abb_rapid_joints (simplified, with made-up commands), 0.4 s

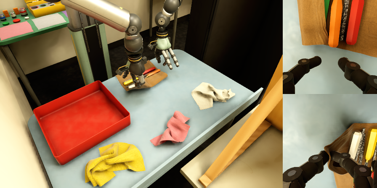R joints 73 11 -112 70 -58 -5 -30, 521 -43 87, -3 7 -100, -100 0 3, 0, tips 0 -9 146, 23 84 143, 0 6 148, -23 78 145. L joints 60 43 -102 101 -51 -32 137, 437 187 66, 14 -7 -99, -99 2 -14, 26, tips 0 23 145, 23 -103 129, 0 -21 146, -23 -103 129. Torso joints 914. Base. Camera 1103 -440 714, -58 41 -70, 60 80 -2
T_ROB_R: MoveAbsJ [73.0,11.2,-111.6,70.3,-58.5,-4.6,-29.9], v10, fine, tool0;
T_ROB_R: g_MoveTo 0.0;
T_ROB_R: Set_thumb [0.0,-9.4,145.5];
T_ROB_R: Set_index [23.0,84.2,143.0];
T_ROB_R: Set_middle [0.0,5.9,147.6];
T_ROB_R: Set_ring [-23.0,77.5,144.9];
T_ROB_L: MoveAbsJ [59.6,42.9,-102.2,100.9,-50.9,-31.6,136.9], v10, fine, tool0;
T_ROB_L: g_MoveTo 26.4;
T_ROB_L: Set_thumb [0.0,22.6,145.0];
T_ROB_L: Set_index [23.0,-102.9,128.7];
T_ROB_L: Set_middle [0.0,-21.4,146.2];
T_ROB_L: Set_ring [-23.0,-102.6,128.9];
Set_torso [914.2];
Set_base [0.0,0.0,0.0];

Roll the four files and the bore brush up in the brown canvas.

T_ROB_R: MoveAbsJ [71.7,8.6,-112.8,63.3,-55.6,-4.4,-33.4], v80, fine, tool0;
T_ROB_R: Set_thumb [0.0,7.3,137.7];
T_ROB_R: Set_index [23.0,89.5,139.2];
T_ROB_R: Set_middle [0.0,-20.5,132.8];
T_ROB_R: Set_ring [-23.0,77.7,144.6];
T_ROB_L: g_MoveTo 26.8;
T_ROB_L: Set_index [23.0,-103.1,128.8];
T_ROB_L: Set_middle [0.0,-22.2,146.9];
T_ROB_L: Set_ring [-23.0,-101.9,129.7];
Set_base [-0.2,0.0,0.0];
